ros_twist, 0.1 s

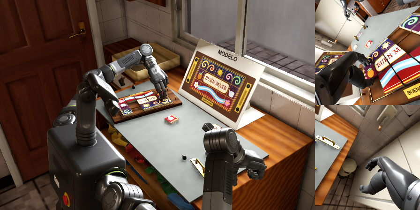R 412 -381 1035, 0 0 -100, 98 -20 0, 58, tips 15 10 125, 24 83 125, 7 83 126, -10 40 66, -22 39 60. L 586 350 931, 15 -18 -97, 21 97 -15, 43, tips 15 -17 124, 24 -76 125, 7 -76 125, -10 -43 56, -22 -42 51. Base. Camera -189 -882 1811, 44 72 -54, 83 -56 -7

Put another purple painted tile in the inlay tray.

right_twist: {linear: {x: 0.000, y: 0.000, z: 0.000}, angular: {x: 0.00, y: 0.00, z: 0.00}}
right_gripper: {position: 0.058}
right_thumb: {thumb_x: 0.000, thumb_y: 0.000, thumb_z: 0.000}
right_index: {index_x: 0.000, index_y: 0.000, index_z: 0.000}
right_middle: {middle_x: 0.000, middle_y: 0.000, middle_z: 0.000}
right_ring: {ring_x: 0.000, ring_y: 0.000, ring_z: 0.000}
right_little: {little_x: 0.000, little_y: 0.000, little_z: 0.000}
left_twist: {linear: {x: 0.000, y: 0.000, z: 0.000}, angular: {x: 0.00, y: 0.00, z: 0.00}}
left_gripper: {position: 0.028}
left_thumb: {thumb_x: 0.006, thumb_y: 0.060, thumb_z: 0.010}
left_index: {index_x: 0.001, index_y: -0.037, index_z: 0.000}
left_middle: {middle_x: -0.001, middle_y: -0.030, middle_z: 0.009}
left_ring: {ring_x: 0.000, ring_y: 0.000, ring_z: 0.000}
left_little: {little_x: 0.000, little_y: 0.000, little_z: 0.000}
cmd_vel: {linear: {x: 0.000, y: 0.000}, angular: {z: 0.00}}
